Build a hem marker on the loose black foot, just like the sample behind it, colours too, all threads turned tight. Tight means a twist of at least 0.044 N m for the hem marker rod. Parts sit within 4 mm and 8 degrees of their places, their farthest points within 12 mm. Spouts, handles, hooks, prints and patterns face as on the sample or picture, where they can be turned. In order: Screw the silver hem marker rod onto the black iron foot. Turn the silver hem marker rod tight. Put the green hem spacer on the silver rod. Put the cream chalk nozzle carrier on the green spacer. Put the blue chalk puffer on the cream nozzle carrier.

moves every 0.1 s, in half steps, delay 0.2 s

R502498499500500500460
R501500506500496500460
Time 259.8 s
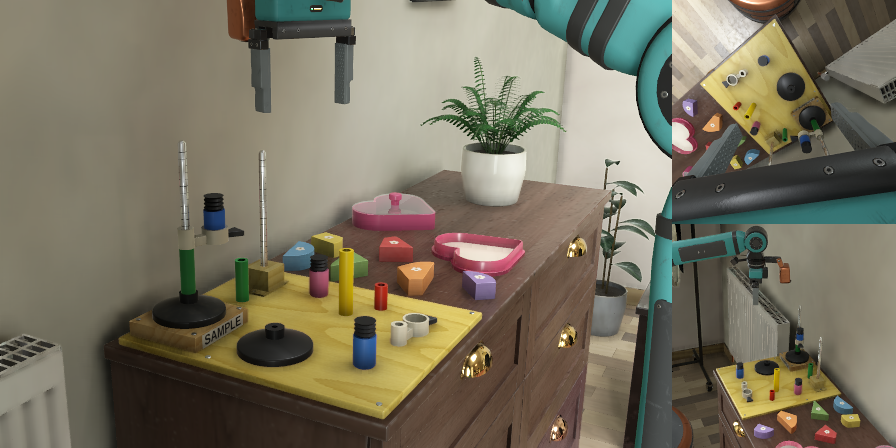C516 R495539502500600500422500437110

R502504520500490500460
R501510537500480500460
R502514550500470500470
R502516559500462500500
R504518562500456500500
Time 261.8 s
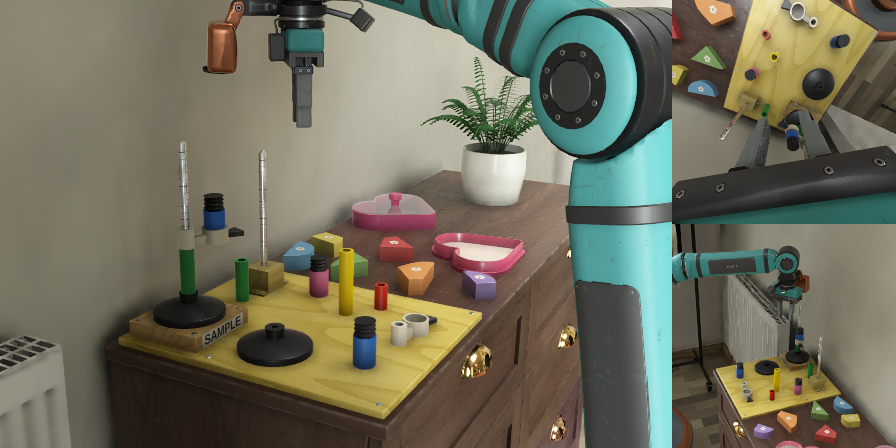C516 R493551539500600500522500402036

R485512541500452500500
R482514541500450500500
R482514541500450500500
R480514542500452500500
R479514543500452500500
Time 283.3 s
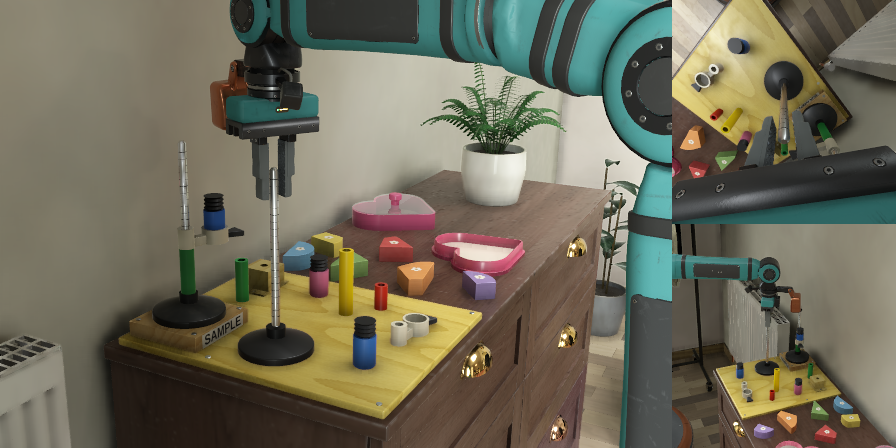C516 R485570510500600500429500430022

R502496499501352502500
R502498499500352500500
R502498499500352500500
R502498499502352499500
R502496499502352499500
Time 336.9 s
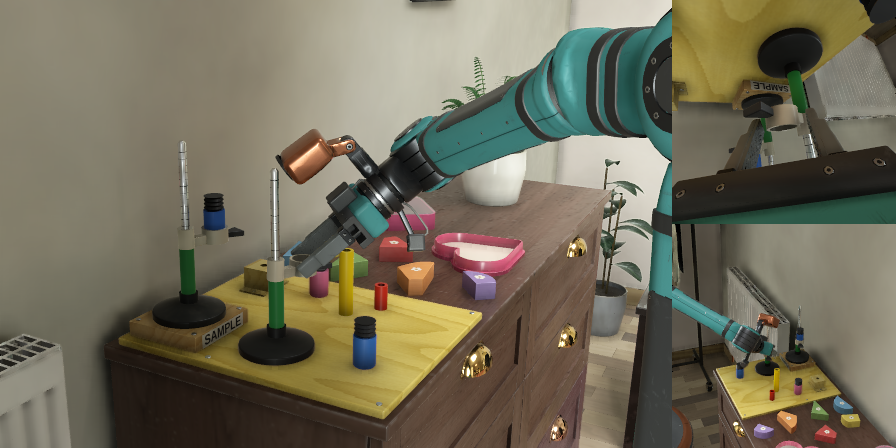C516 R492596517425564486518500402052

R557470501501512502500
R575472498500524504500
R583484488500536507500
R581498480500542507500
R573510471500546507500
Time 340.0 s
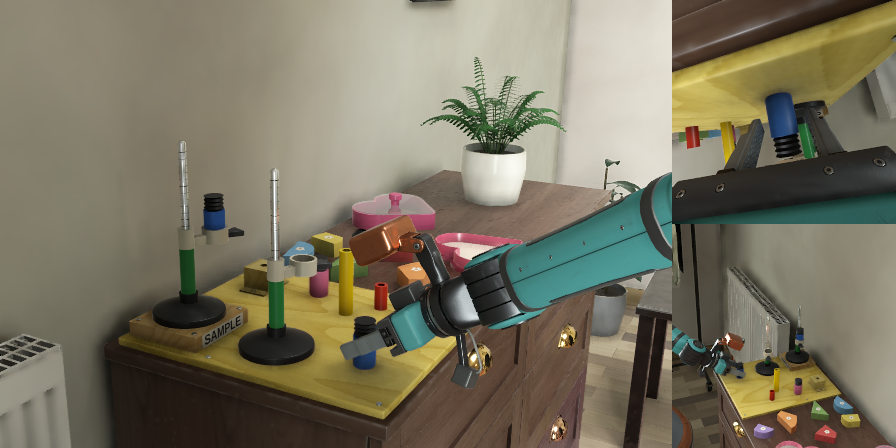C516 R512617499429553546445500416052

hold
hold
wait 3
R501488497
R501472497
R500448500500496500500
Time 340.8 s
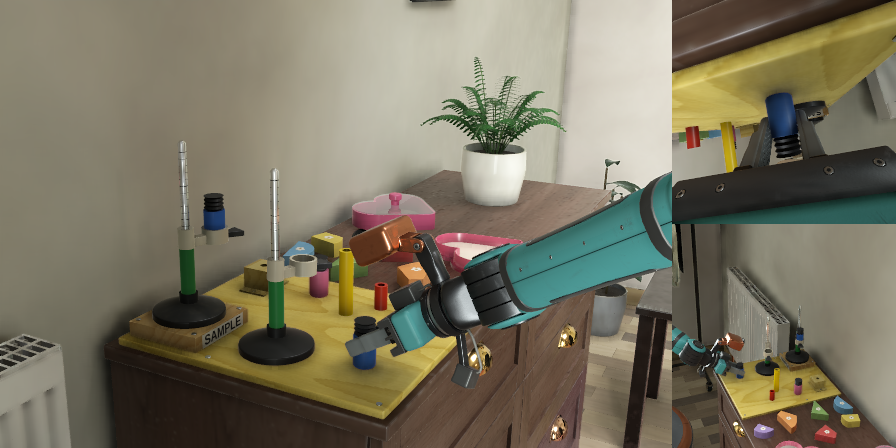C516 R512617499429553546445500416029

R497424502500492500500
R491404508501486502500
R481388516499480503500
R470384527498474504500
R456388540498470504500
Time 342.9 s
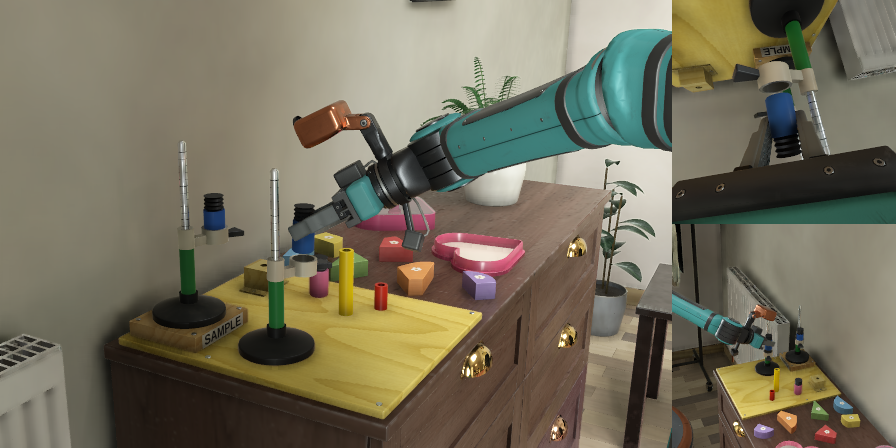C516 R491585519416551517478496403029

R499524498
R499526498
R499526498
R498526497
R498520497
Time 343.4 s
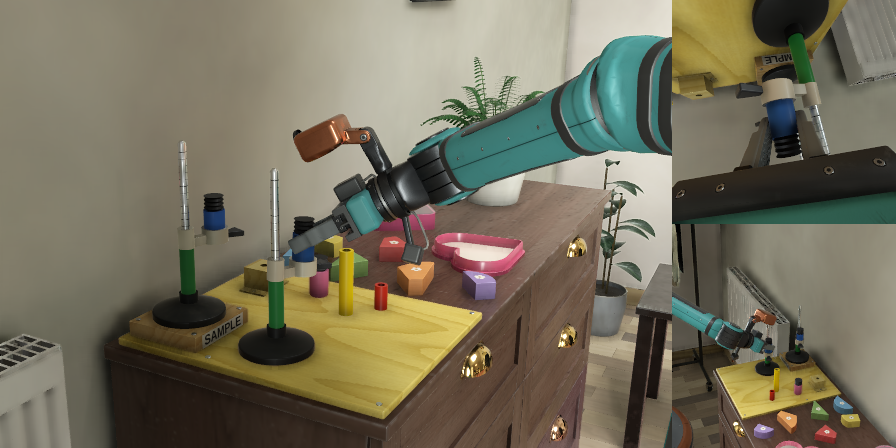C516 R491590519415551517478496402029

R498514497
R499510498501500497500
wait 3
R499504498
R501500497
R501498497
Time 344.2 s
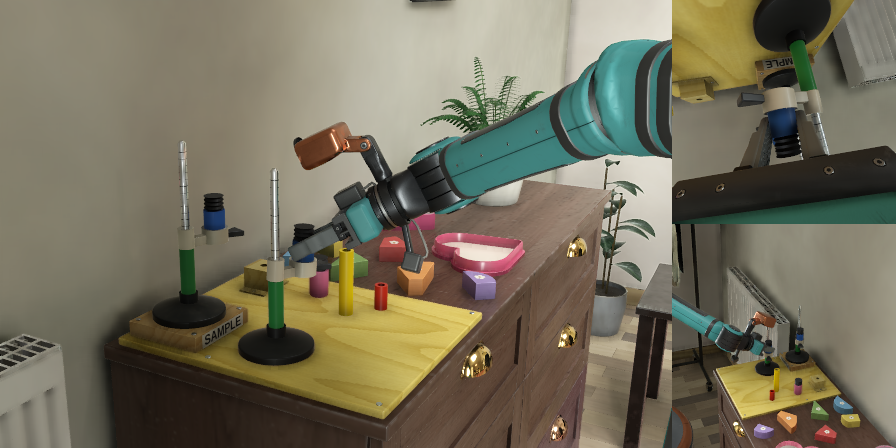C516 R491591519415550517478496402029

hold
hold
R501504497500502500500
R499508498
R499512498
R497514499
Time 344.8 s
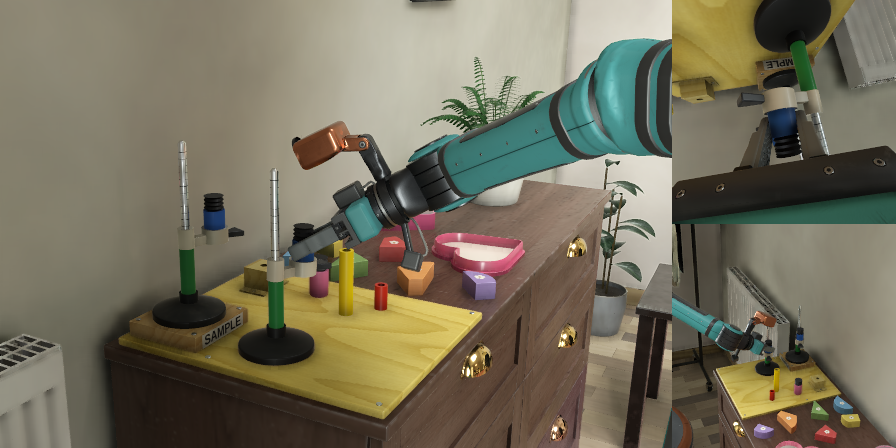C516 R491591519416551517478497403029

R497516499
hold
hold
R499508498
R501500497
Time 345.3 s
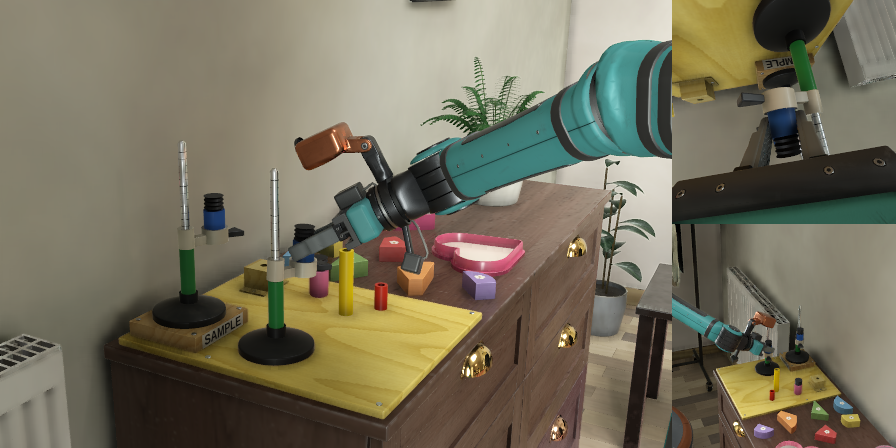C516 R491591519415550517478496403029

R501498497
hold
hold
hold
R501498497500500500517
hold
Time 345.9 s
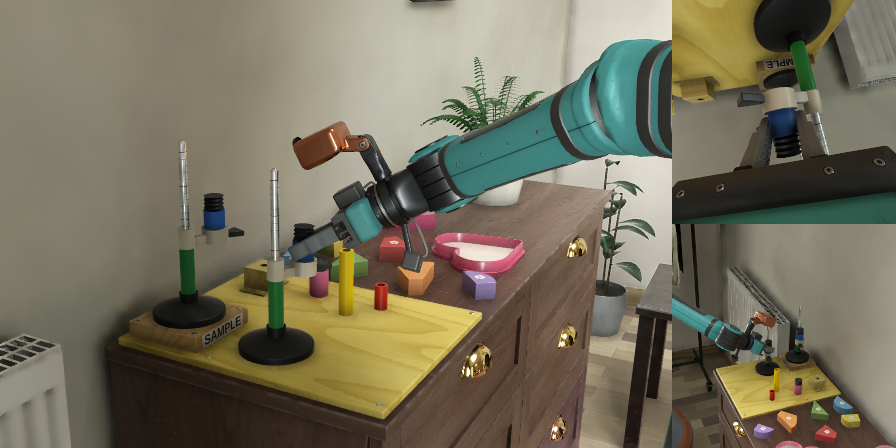C516 R491591519416551518477497403029

hold
hold
R506490499
R516478495
R534460494
R552442490
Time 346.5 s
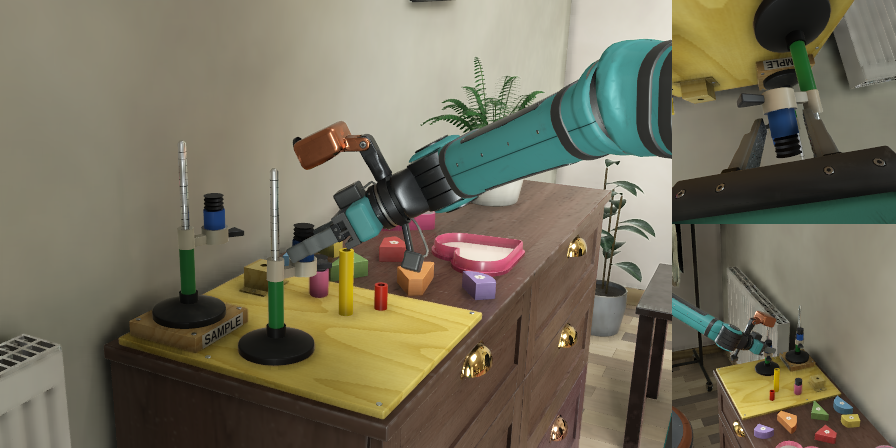C516 R492590519416551518477497403046

R576434488
R596434490
R608444490
R609454492
R595466493
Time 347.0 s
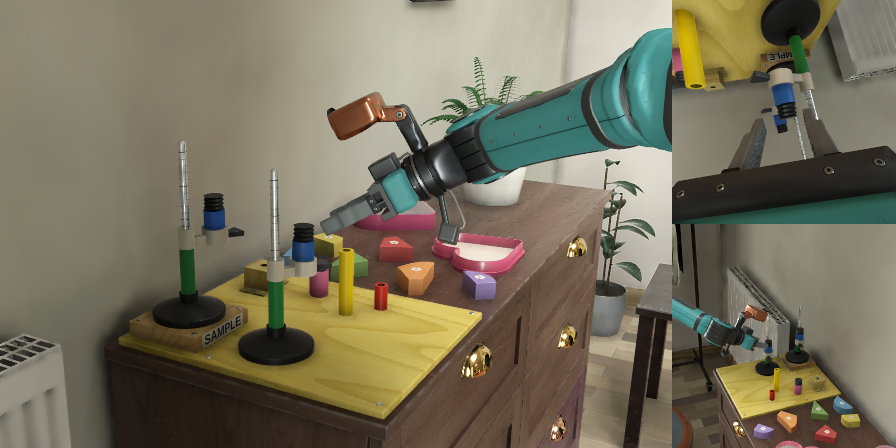C516 R507579517416551518477497403046

R575474493
R551482496
hold
hold
hold
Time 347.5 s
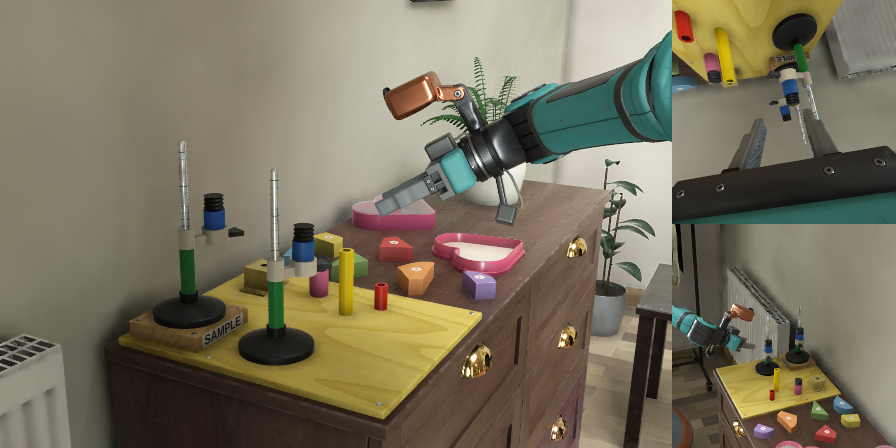C516 R522574516416551518477497403046

hold
hold
hold
hold
hold
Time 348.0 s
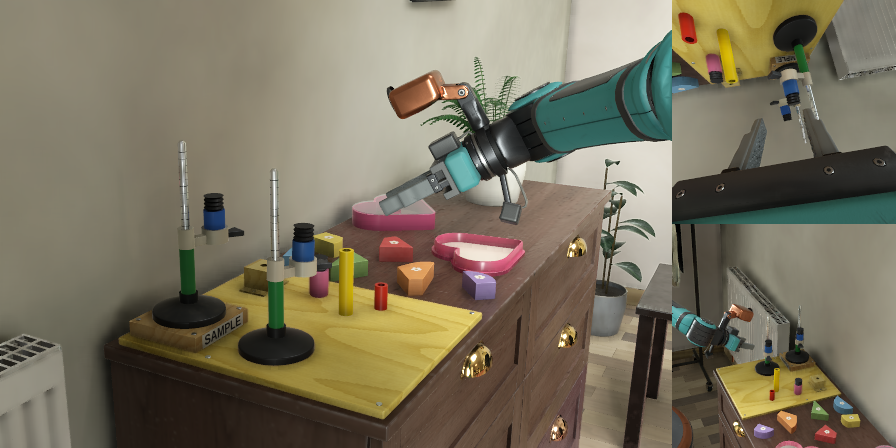C516 R522574516416551518477497403046

hold
hold
hold
hold
hold
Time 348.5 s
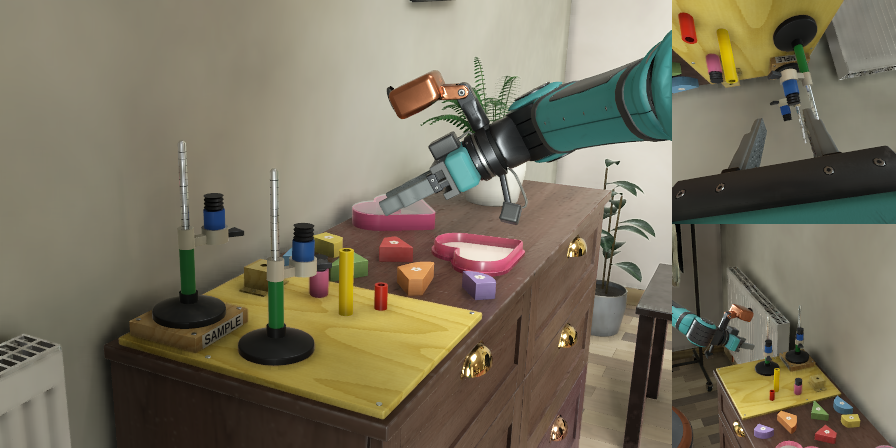C516 R522574516416551518477497403046

done
